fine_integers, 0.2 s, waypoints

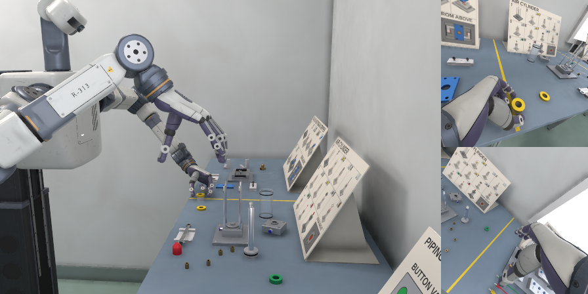R 500 -371 337, 0 0 -100, 99 17 0, 96, tips 15 -12 123, 21 106 124, 4 106 125, -13 107 122, -28 104 102. L 416 337 21, -1 -77 -64, -100 1 0, 29, tips 15 -16 124, 15 -77 126, 6 -43 75, -10 -40 67, -22 -39 60. Base. Camera 629 -1146 517, -9 98 -20, 100 9 -1
49998,-37111,33682,-20201,-24041,-19,9600,1502,-1201,12308,2109,10570,12422,396,10625,12528,-1254,10677,12160,-2812,10443,10218,41594,33693,2141,16950,-17049,7895,2853,1500,-1649,12449,1523,-7656,12552,613,-4349,7477,-1005,-4021,6660,-2156,-3897,5998,0,0,0

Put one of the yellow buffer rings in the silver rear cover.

49999,-37138,33665,-20201,-24041,-18,9600,1493,-1192,12310,2112,10562,12425,394,10616,12531,-1256,10666,12164,-2812,10435,10223,41580,33691,2161,16955,-17051,7890,2156,1500,-2149,12449,1523,-7156,12552,613,-4351,7418,-1009,-4025,6683,-2126,-3904,6027,0,7,1
